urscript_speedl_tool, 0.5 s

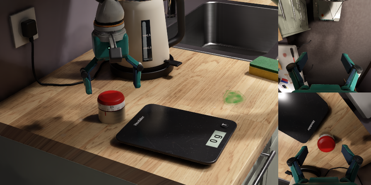R -74 469 919, 0 100 0, -98 0 -22, 96. L 400 374 505, 0 100 0, 86 0 -51, 96. Camera 544, -2 46 89, 100 3 0

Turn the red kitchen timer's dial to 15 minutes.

speedl(in_tool([0.040, -0.169, -0.084, 0.00, 0.00, 0.00]), a=5) # right
rq_move(0) # right
speedl(in_tool([0.000, 0.000, 0.000, 0.00, 0.00, 0.00]), a=5) # left
rq_move(0) # left
